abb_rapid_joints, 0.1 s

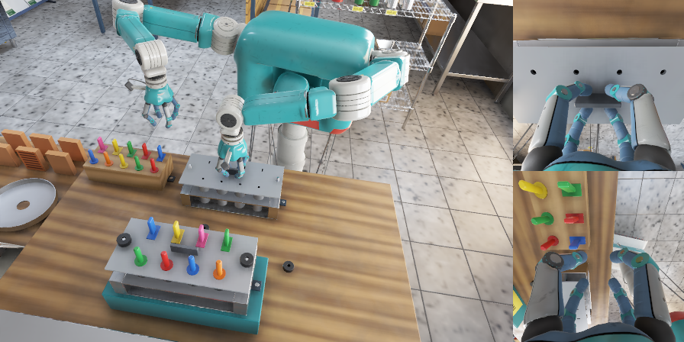R joints 74 88 -63 124 102 -88 -93, 369 -342 185, 0 0 -100, -84 54 0, 46, tips 0 -30 123, 30 0 123, 0 30 123, -30 0 123. L joints 105 11 -92 72 -71 75 45, 423 -78 116, -3 0 -100, 84 -54 -3, 29, tips 0 21 123, 21 0 123, 0 -21 123, -21 0 123. Torso joints 412. Camera 1059 209 810, -67 -23 -70, -36 93 5
T_ROB_R: MoveAbsJ [74.4,87.9,-62.8,124.4,101.5,-88.2,-93.2], vmax, fine, tool0;
T_ROB_R: g_MoveTo 46.2;
T_ROB_R: Set_thumb [0.0,-29.5,122.8];
T_ROB_R: Set_index [29.5,0.0,122.9];
T_ROB_R: Set_middle [0.0,30.1,123.0];
T_ROB_R: Set_ring [-30.3,0.0,122.9];
T_ROB_L: MoveAbsJ [105.2,10.6,-91.6,71.7,-71.2,75.0,45.3], vmax, fine, tool0;
T_ROB_L: g_MoveTo 29.1;
T_ROB_L: Set_thumb [0.0,21.4,122.9];
T_ROB_L: Set_index [20.8,0.0,123.1];
T_ROB_L: Set_middle [0.0,-21.1,122.7];
T_ROB_L: Set_ring [-21.2,0.0,123.0];
Set_torso [412.4];

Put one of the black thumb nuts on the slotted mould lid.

T_ROB_R: g_MoveTo 46.4;
T_ROB_R: Set_thumb [0.0,-29.8,122.9];
T_ROB_R: Set_index [29.9,0.0,123.0];
T_ROB_R: Set_middle [0.0,29.8,123.0];
T_ROB_R: Set_ring [-30.4,0.0,122.9];
T_ROB_L: MoveAbsJ [105.3,10.8,-91.5,71.9,-71.1,75.1,45.3], vmax, fine, tool0;
T_ROB_L: g_MoveTo 34.8;
T_ROB_L: Set_thumb [0.0,25.3,122.9];
T_ROB_L: Set_index [25.8,0.0,123.2];
T_ROB_L: Set_middle [0.0,-26.2,122.7];
T_ROB_L: Set_ring [-26.3,0.0,123.0];
